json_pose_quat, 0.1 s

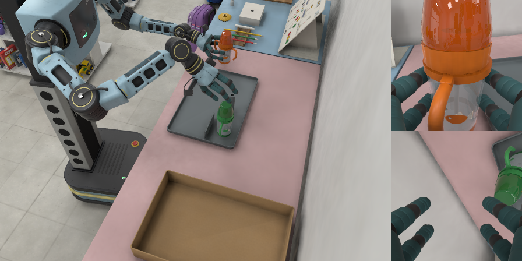R 669 -246 273, 67 0 -75, -60 59 -54, 58, tips 19 -37 131, 19 37 131, -19 37 131, -19 -37 131. L 631 225 88, 94 -30 -18, -32 -95 -6, 51, tips 19 33 131, 19 -34 131, -19 -33 131, -19 32 131. Base. Camera 707 -1052 1060, -11 63 -77, 99 15 -1
{"right": {"position": [0.669, -0.246, 0.273], "rotation": [0.317, -0.424, 0.833, -0.163], "gripper": 0.058, "thumb": [0.019, -0.037, 0.131], "index": [0.019, 0.037, 0.131], "middle": [-0.019, 0.037, 0.131], "ring": [-0.019, -0.037, 0.131]}, "left": {"position": [0.631, 0.225, 0.088], "rotation": [0.080, 0.756, -0.144, 0.634], "gripper": 0.051, "thumb": [0.019, 0.033, 0.131], "index": [0.019, -0.034, 0.131], "middle": [-0.019, -0.033, 0.131], "ring": [-0.019, 0.032, 0.131]}, "base": [0.000, 0.000, 0.000]}

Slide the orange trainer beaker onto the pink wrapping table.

{"right": {"position": [0.670, -0.248, 0.273], "rotation": [0.317, -0.421, 0.833, -0.166], "thumb": [0.018, -0.038, 0.131]}, "left": {"position": [0.645, 0.264, 0.074], "rotation": [0.059, 0.755, -0.076, 0.648], "gripper": 0.036, "thumb": [0.019, 0.003, 0.122], "index": [0.019, 0.012, 0.109], "middle": [-0.019, 0.012, 0.109], "ring": [-0.019, -0.012, 0.110]}}
